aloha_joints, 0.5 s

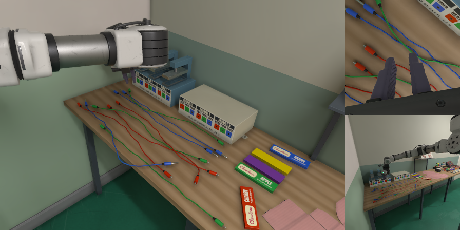R joints 20 87 -103 92 70 -65 27, 798 262 138, 31 13 -94, 75 -65 15, 19. Torso joints 681. Base. Camera 235 -500 631, 61 55 -58, 70 -71 6
[0.347, 1.522, -1.803, 1.598, 1.228, -1.130, 0.480, 0.18, 0.681, 0.000, 0.000, 0.000]

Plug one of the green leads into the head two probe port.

[0.137, 1.431, -1.797, 1.271, 1.232, -0.998, 0.249, 0.18, 0.681, 0.000, 0.000, 0.000]
